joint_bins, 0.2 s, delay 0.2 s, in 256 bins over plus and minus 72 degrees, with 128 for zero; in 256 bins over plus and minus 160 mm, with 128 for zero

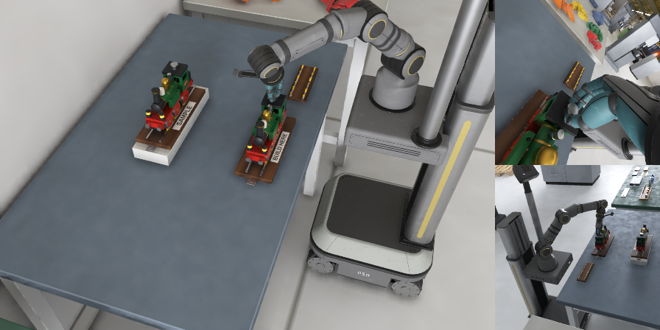R joints -52 38 -4 61 -19 112 142, 383 275 152, -1 0 -100, -10 -99 0, 15, tips 12 25 104, 20 53 105, 6 52 105. Torso joints 465. Base. Camera 100 1338 1061, 22 -64 -74, -95 -31 -1

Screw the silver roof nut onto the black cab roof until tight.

127 113 132 151 115 105 104 69 128 125 128 128 130 128 128 130 128 128 128 128 128
